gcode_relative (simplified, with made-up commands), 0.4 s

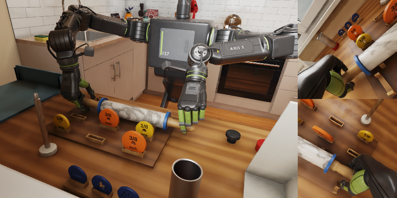R 522 -188 42, -62 17 -76, 78 1 -63, 18, tips 16 28 124, 15 77 125, 7 45 65, -10 42 57, -22 41 52. L 526 166 35, 4 13 -99, -100 0 -4, 14, tips 16 -26 123, 17 -66 124, 7 -45 65, -10 -41 57, -22 -41 52. Camera 1047 240 378, -84 -32 -44, -38 93 4

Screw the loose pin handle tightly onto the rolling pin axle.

T1 G91 G1 X2.1 Y-0.9 Z-3.2 A0.1 B-16.5 C-0.4 S28.2
T1 M100 (thumb) -0.9 -1.0 1.2
T1 M100 (index) -1.0 -1.8 0.0
T1 M100 (middle) -0.5 -1.1 5.7
T1 M100 (ring) 0.1 -0.8 4.9
T1 M100 (little) 0.9 -0.5 3.7
T2 G91 G1 X-1.5 Y0.5 Z-1.0 A-0.3 B19.7 C-0.4 S26.2
T2 M100 (thumb) -1.1 1.6 0.5
T2 M100 (index) -1.2 -4.0 0.7
T2 M100 (middle) 0.0 1.4 6.6
T2 M100 (ring) 0.1 1.0 5.0
T2 M100 (little) -0.1 0.6 3.8
